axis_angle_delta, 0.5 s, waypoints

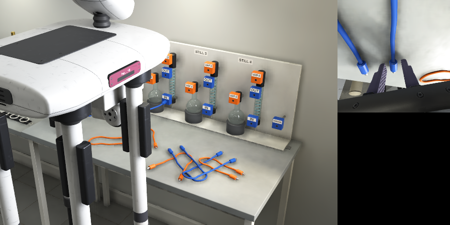R 502 497 20, -32 -32 -89, 72 -69 0, 32. Base. Camera -819 -816 999, 77 46 -44, 51 -86 1

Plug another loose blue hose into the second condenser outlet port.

position: 0.0 0.0 -0.2; rotation: 0.91 0.42 -0.02 0.6; gripper: 0.0
base: 0.0 0.0 0.0
